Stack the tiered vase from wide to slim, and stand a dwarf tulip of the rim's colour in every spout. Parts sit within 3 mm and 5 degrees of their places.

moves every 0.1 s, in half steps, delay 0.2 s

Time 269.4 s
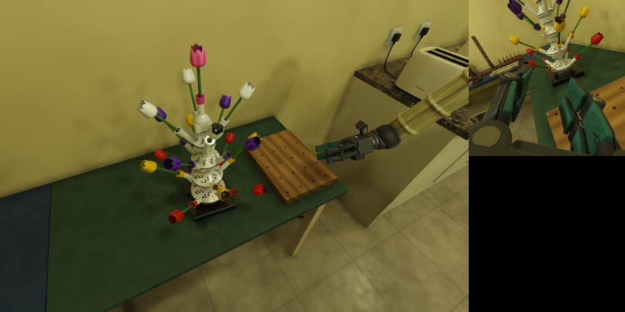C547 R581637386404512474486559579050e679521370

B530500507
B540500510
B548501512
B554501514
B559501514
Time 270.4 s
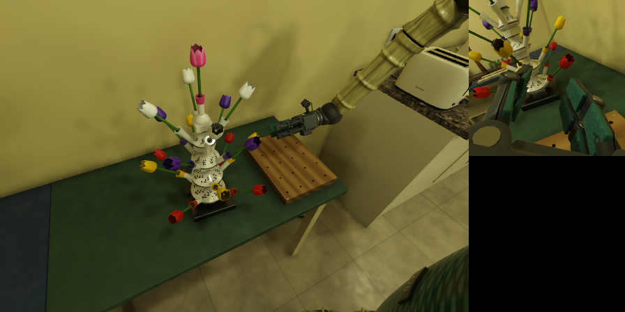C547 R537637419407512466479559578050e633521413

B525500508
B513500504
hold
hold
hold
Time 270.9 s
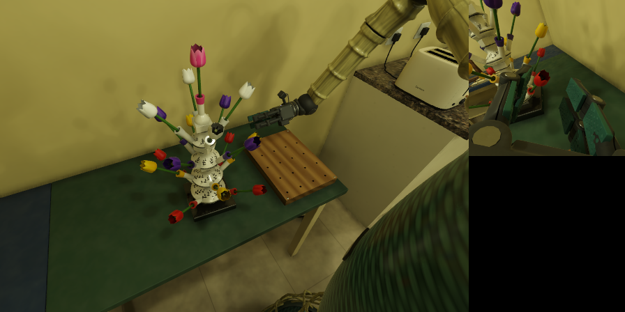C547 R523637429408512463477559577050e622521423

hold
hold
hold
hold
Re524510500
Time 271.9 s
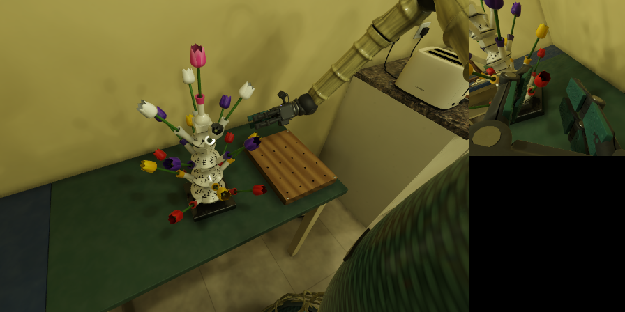C547 R524637428408512463477559577050e636528423

Re562544492
Re555544492
Re549540491
Re547542490
Re544544490
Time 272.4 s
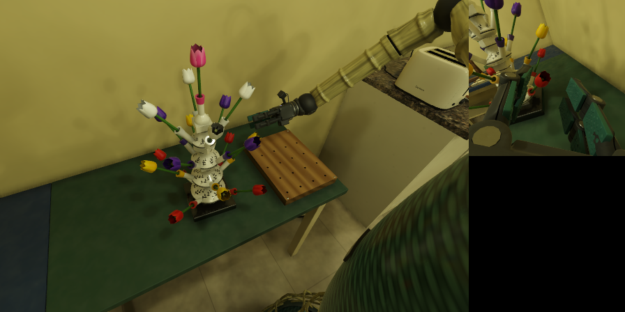C547 R524637428408512463477559577050e649537421

R500498500e537540490
Re532534490
hold
hold
hold
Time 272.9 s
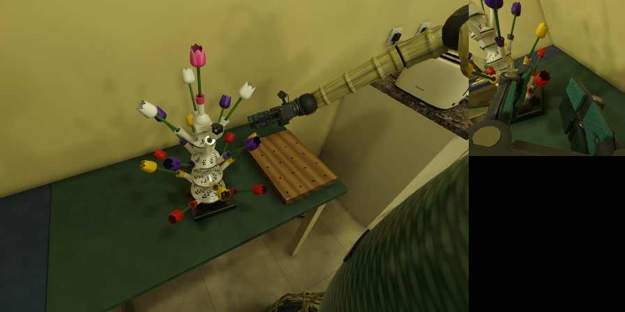C547 R524637428408512463477559577050e660548419

hold
hold
R490500517496502498476
R476502536494504494500
R452516550490506492500
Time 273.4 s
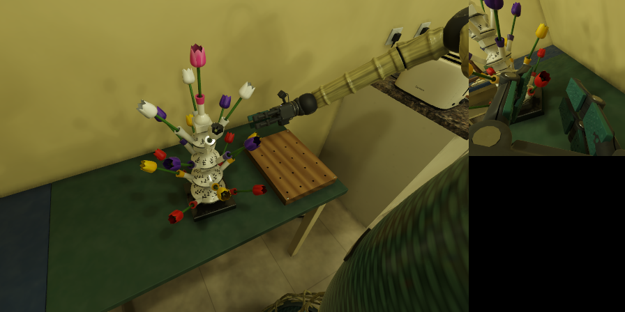C547 R524637428408512463477559577050e660548418

R430534550484506491500e414518529
R418548532482504491500
R415556509482502491500
R413558486483498490500
R415558468484492491500
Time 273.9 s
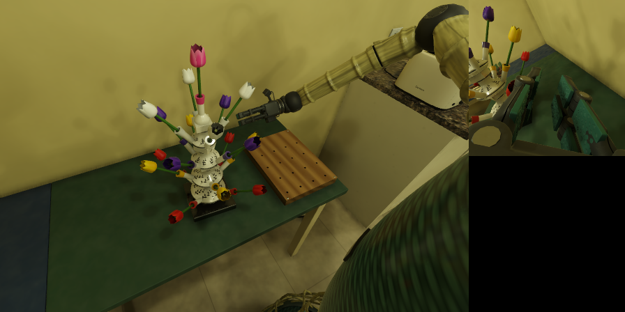C547 R509644439408515465484569570026e642550425

R415554453487486495500
R419548444488482496500
R421538437491476497500
R424528431494470499500
R425516425497468499500
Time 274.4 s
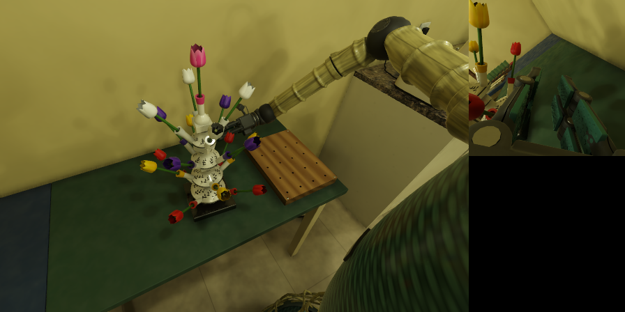C547 R486659430413514453482580557026e611560428

R428506423497466499500
R433492427500464500500
R436478427503462501500
R441462431503464501500
R450454437503470501500
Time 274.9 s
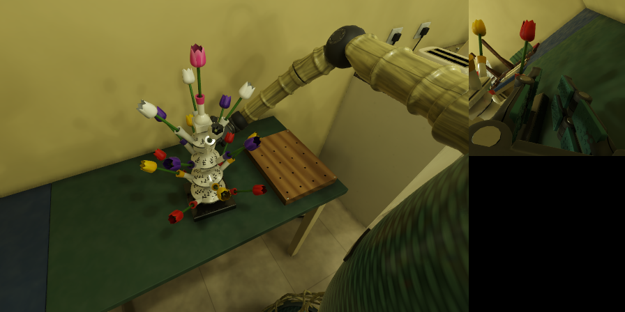C547 R467663410432513428466582546026e581564424

R463458453503478501500
R475466471503486501500e474482491
R488482486e493492497
Re500498500
hold
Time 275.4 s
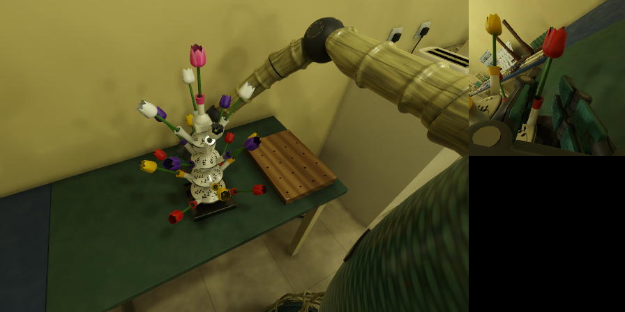C547 R455652395452515413455581539026e564558419

hold
R500498500
hold
R497498492502500503500
R491498480504500507500
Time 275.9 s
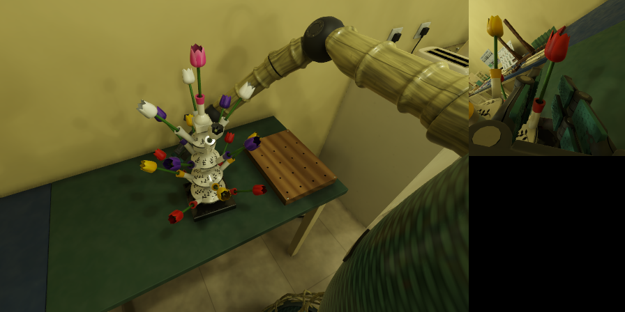C547 R454652395452515413455581538026e564558419

R486500468503500508500
R480504460
R481506465500500500500
R486504476
R493504486
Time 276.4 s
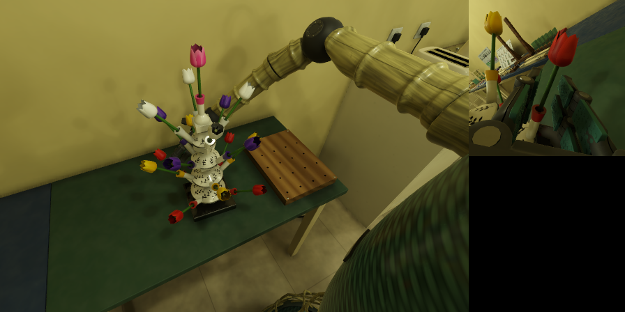C547 R451652388452514413451578540026e562558418

hold
hold
R500500500500500500474
hold
R501500497
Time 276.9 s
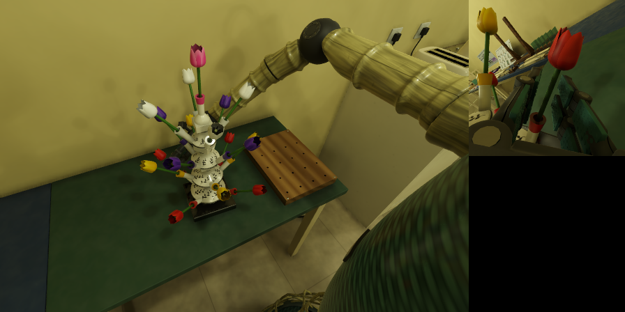C547 R450653385452514414452578540026e561559418

hold
hold
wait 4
R502500499
hold
hold
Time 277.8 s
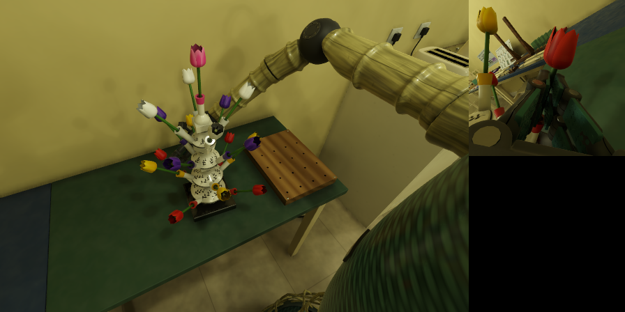C547 R450653385452514414452578540006e561559418

R501502497500500500520
hold
hold
R500498500
hold
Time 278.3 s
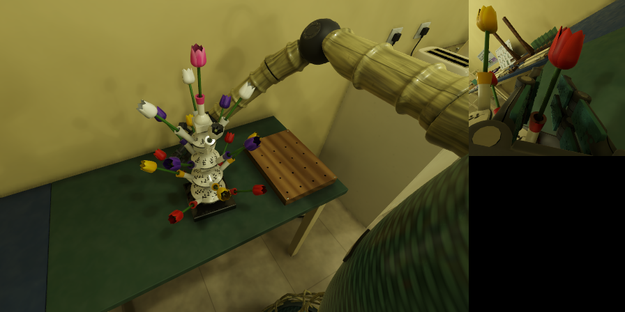C547 R450653385452514414451578540026e561559418

hold
hold
R506498508
R511496519
R520494533
R526490543501500502500
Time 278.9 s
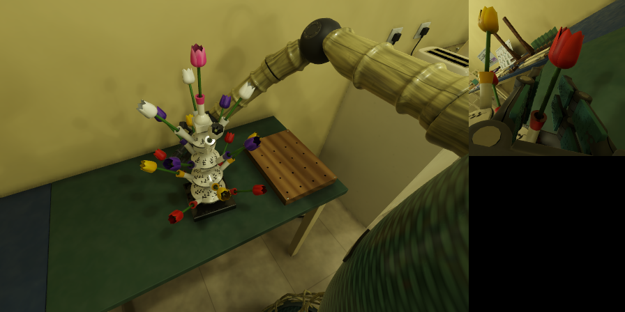C547 R451653387452514414451578540026e562559419

R534484557510504510500
R540478562518508519500
R544472562521510524500
R545472556522512526500
R543472553525510526500
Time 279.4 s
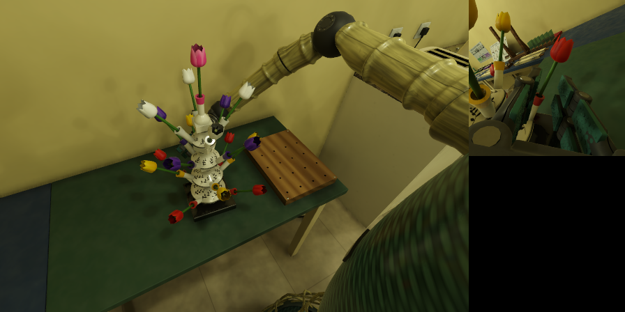C547 R460649400447517417446569549026e571555422

R541470550525510526500
R540472545524508525500
R543474546527508525500
R544474543527506525500e582492507
R546474539527506525500
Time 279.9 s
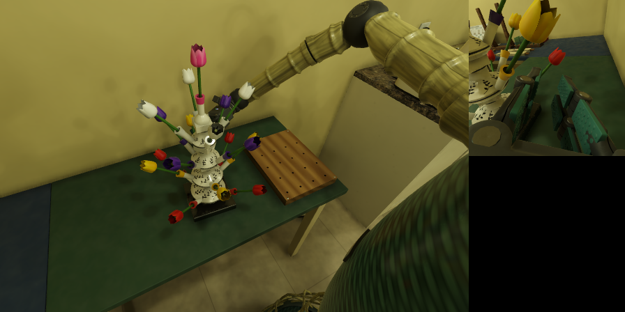C547 R471641415434520427438540567026e592550427

R546476539528506524500
R547476538527504523500
R551476536527502523500
R555478531528500524500
R558480526528498524500
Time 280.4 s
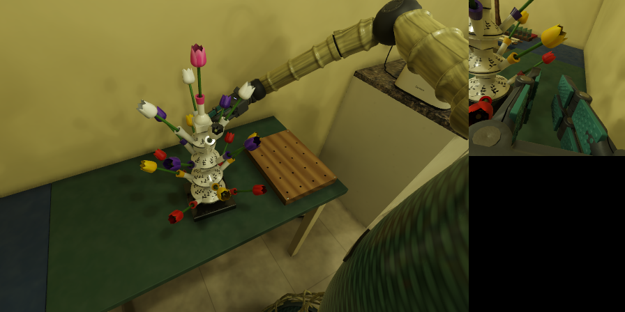C547 R484635426426521437436505577026e614548428

R562482521528496524500
R566486508527494523500
R569494495529494521500
R566504472529490521500
R561514451527488523500
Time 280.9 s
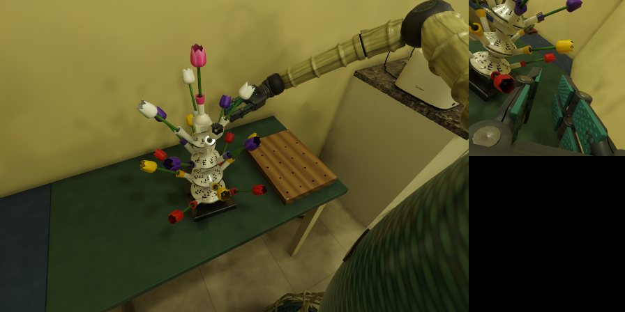C547 R502630432422521440437470572026e634548426

R547522434525484522500e551524487
R537526422523480520500
R526532410522478521500
R520534402519476521500
R514534399513474520500
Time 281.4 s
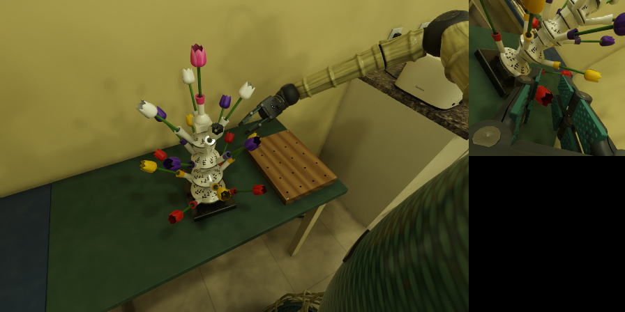C547 R516635416426520435438441552026e651553422

R508536398510474518500
R503536397508474516500e476530507
R501534398507476514500
R498532400503478512500
R496530408500482507500
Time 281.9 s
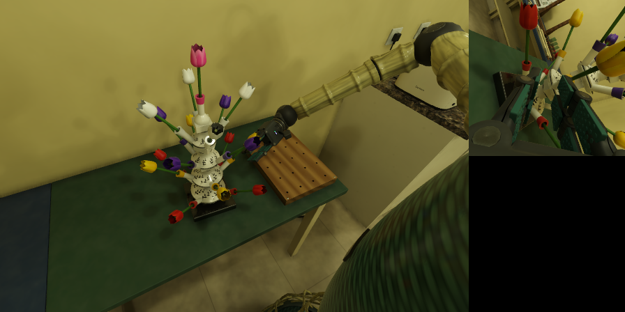C547 R519645388440515422441425530026e648560423

R495522428501490504500
R497516449
R499506474500500500500
hold
hold
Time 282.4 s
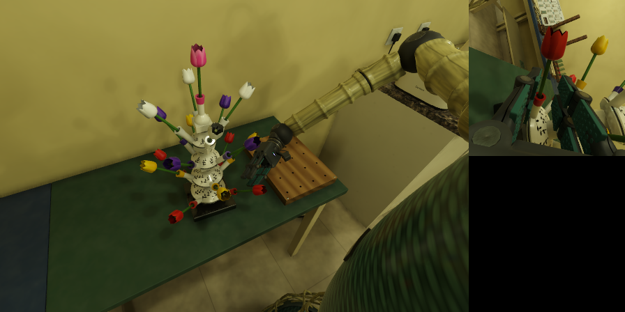C547 R518652368448513416443422524026e641566424

hold
R499500498
hold
R497500499
R497500499
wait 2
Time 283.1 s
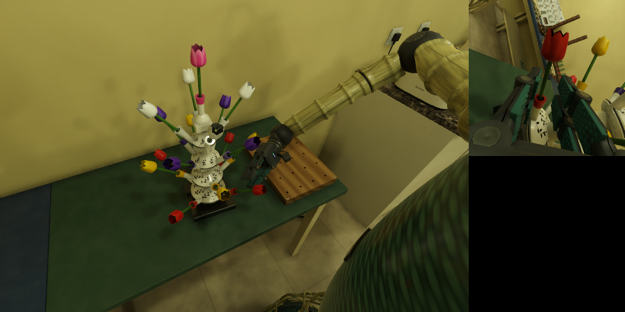C547 R518652368448513416443422524026e640566425

R493500486
R485502474
R479504466
R477506462
R480504470
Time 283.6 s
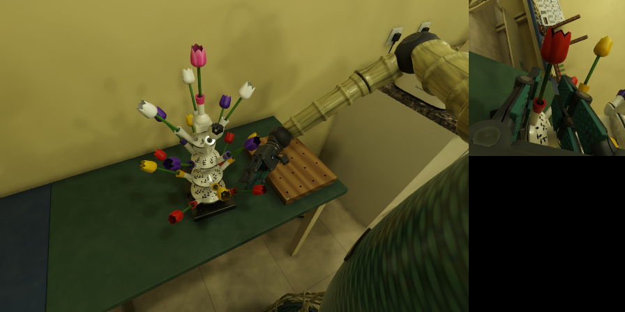C547 R516652364448513416443422524026e639567425

R488502482
R494502492
hold
hold
R500500500500500500474
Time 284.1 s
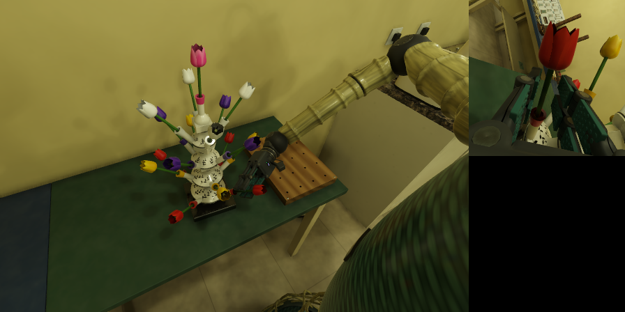C547 R512653359448513416443422524026e634569426

R499500498
hold
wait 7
R497500499
R496502501
hold
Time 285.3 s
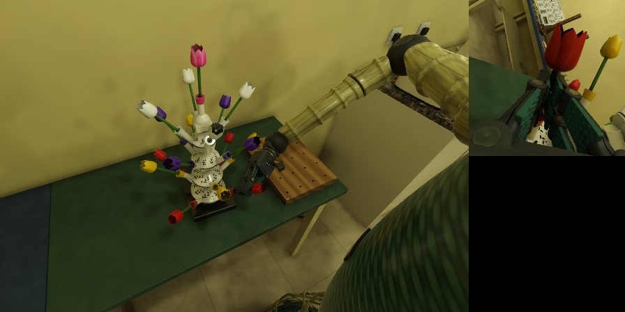C547 R512653358448513416443422524005e634569426

hold
R498500501500502500520
hold
hold
R499500498
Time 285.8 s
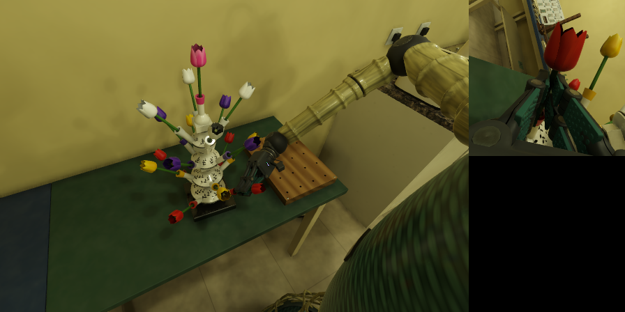C547 R512654359447512416443422524023e634570426

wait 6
R500498500
hold
hold
hold
R507498510
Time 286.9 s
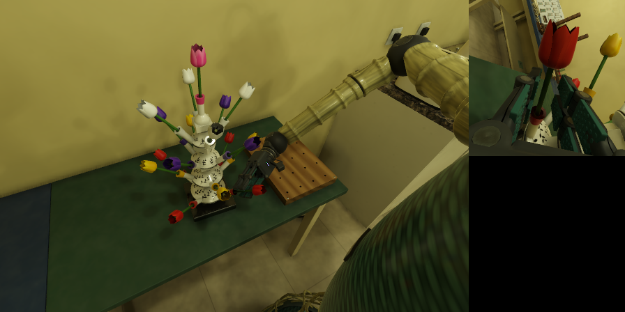C547 R512654359447512416443422524026e634570426

R515498522
R525494536e528492495
R533492548e534490494
R540486555499498503500e536488493
R544480557497496507500e538488491
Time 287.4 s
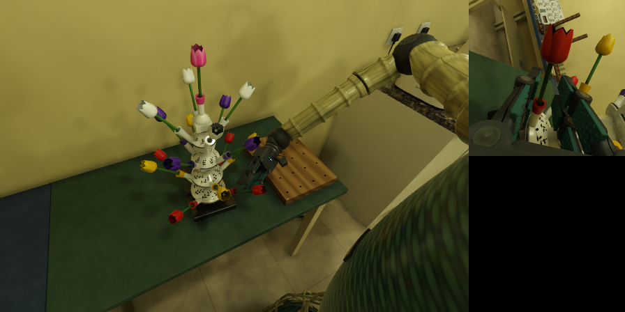C547 R517653367447513416443422524026e640568425

R554476548498498511500e553492486
R563476537498500516500e570500479
R565478521501502516500e571500476
R557480512502504513524
R541484506502504506500
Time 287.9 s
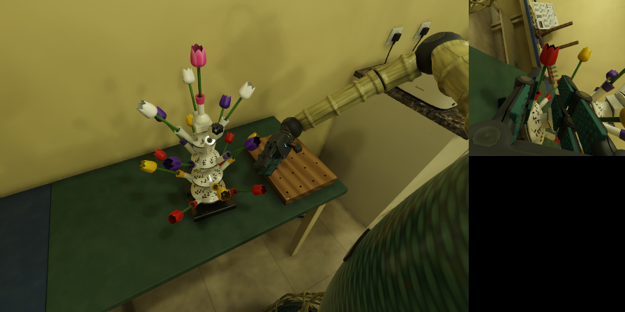C547 R531647378446507416451417525026e652566421

R526490502499502503500
R511494502499500503500
hold
hold
R499500498
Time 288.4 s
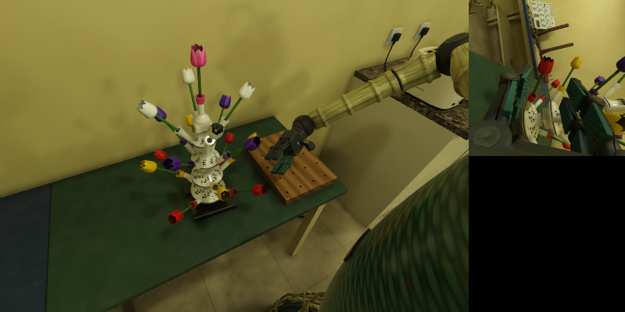C547 R539644380444504417456414525050e664564417

hold
hold
hold
hold
hold
